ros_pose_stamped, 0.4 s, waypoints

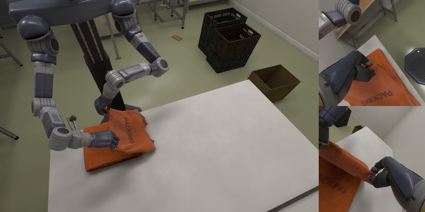R 564 -108 1027, 2 15 -99, 14 98 15, 1, tips 16 44 122, 18 61 126, 5 59 126, -13 52 122, -28 54 110. L 367 -69 1027, 1 9 -100, 14 99 9, 2, tips 16 -42 123, 16 -60 126, 4 -57 126, -13 -53 122, -28 -53 110. Base. Camera 941 -35 1748, -52 26 -81, 47 88 -1
right_pose: {position: {x: 0.5644, y: -0.1079, z: 1.0269}, orientation: {x: 0.072, y: 0.995, z: 0.075, w: 0.005}}
right_gripper: {position: 0.0008}
right_thumb: {thumb_x: 0.0162, thumb_y: 0.0444, thumb_z: 0.1217}
right_index: {index_x: 0.0181, index_y: 0.0610, index_z: 0.1258}
right_middle: {middle_x: 0.0046, middle_y: 0.0594, middle_z: 0.1262}
right_ring: {ring_x: -0.0129, ring_y: 0.0525, ring_z: 0.1220}
right_little: {little_x: -0.0280, little_y: 0.0541, little_z: 0.1095}
left_pose: {position: {x: 0.3667, y: -0.0686, z: 1.0268}, orientation: {x: 0.072, y: 0.996, z: 0.044, w: 0.002}}
left_gripper: {position: 0.0021}
left_thumb: {thumb_x: 0.0164, thumb_y: -0.0417, thumb_z: 0.1229}
left_index: {index_x: 0.0158, index_y: -0.0603, index_z: 0.1260}
left_middle: {middle_x: 0.0035, middle_y: -0.0575, middle_z: 0.1256}
left_ring: {ring_x: -0.0130, ring_y: -0.0526, ring_z: 0.1218}
left_little: {little_x: -0.0275, little_y: -0.0528, little_z: 0.1096}
base: {forward: 0.0000, left: 0.0000, turn_left: 0.000}

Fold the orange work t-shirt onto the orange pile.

right_pose: {position: {x: 0.5610, y: -0.1302, z: 1.0097}, orientation: {x: 0.072, y: 0.994, z: 0.083, w: 0.006}}
right_gripper: {position: 0.0000}
right_thumb: {thumb_x: 0.0198, thumb_y: 0.0711, thumb_z: 0.1067}
right_index: {index_x: 0.0196, index_y: 0.0388, index_z: 0.1168}
right_middle: {middle_x: 0.0049, middle_y: 0.0473, middle_z: 0.1206}
right_ring: {ring_x: -0.0128, ring_y: 0.0523, ring_z: 0.1220}
right_little: {little_x: -0.0279, little_y: 0.0540, little_z: 0.1095}
left_pose: {position: {x: 0.3639, y: -0.0902, z: 1.0096}, orientation: {x: 0.071, y: 0.996, z: 0.051, w: 0.006}}
left_gripper: {position: 0.0000}
left_thumb: {thumb_x: 0.0198, thumb_y: -0.0726, thumb_z: 0.1059}
left_index: {index_x: 0.0198, index_y: -0.0366, index_z: 0.1164}
left_middle: {middle_x: 0.0045, middle_y: -0.0470, middle_z: 0.1208}
left_ring: {ring_x: -0.0124, ring_y: -0.0520, ring_z: 0.1213}
left_little: {little_x: -0.0274, little_y: -0.0528, little_z: 0.1096}
base: {forward: 0.0000, left: 0.0001, turn_left: 0.000}
